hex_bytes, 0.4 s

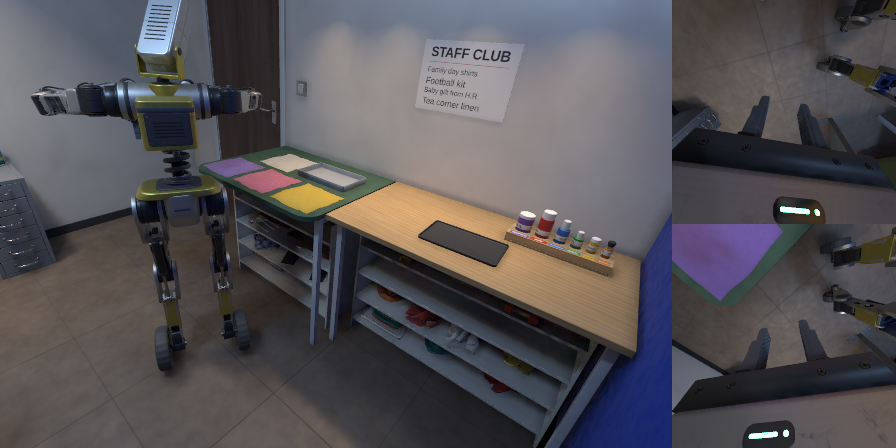R -662 422 1642, 0 100 0, 38 0 -92, 41. L -873 423 1549, 0 100 0, 39 0 -92, 40. Base. Camera 1451, 3 47 88, 100 -6 0

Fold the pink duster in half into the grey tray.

80B803802800800800A078077F9802800800800A229AA7CA4CA
